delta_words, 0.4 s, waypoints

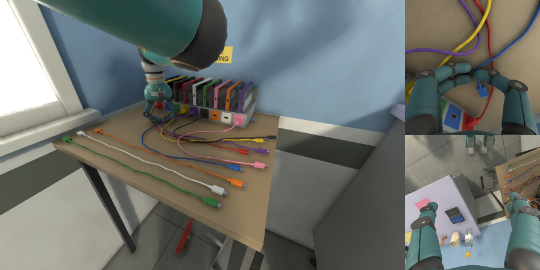R 246 -193 20, 0 100 0, -70 0 72, 126, tips 0 -75 146, 12 74 147, -12 74 147. L -151 250 511, 1 100 0, -95 1 -32, 5, tips 0 12 129, 12 -11 131, -12 -11 131. Base. Head 46 31. Camera 253, 0 52 86, 100 0 0

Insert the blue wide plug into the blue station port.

R right 0 L right 3 near 1 cw 2 open 8t500504500i500496500m500496500 B500500500 E499500
